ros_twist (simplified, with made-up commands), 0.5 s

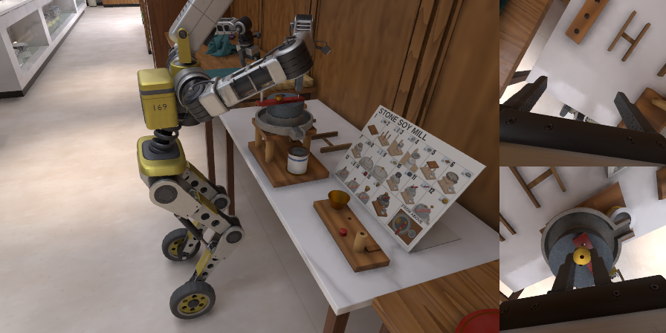R 424 -105 305, 0 0 -100, -26 -97 0, 25. L 385 301 252, 24 9 -97, 34 -94 0, 110. Base. Camera -108 -1144 697, 27 80 -54, 95 -31 1

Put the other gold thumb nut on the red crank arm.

right_twist: {linear: {x: -0.002, y: -0.006, z: -0.043}, angular: {x: 0.00, y: 0.00, z: 0.00}}
right_gripper: {position: 0.000}
left_twist: {linear: {x: 0.000, y: 0.000, z: 0.000}, angular: {x: 0.00, y: 0.00, z: 0.00}}
left_gripper: {position: 0.110}
cmd_vel: {linear: {x: 0.000, y: 0.000}, angular: {z: 0.000}}
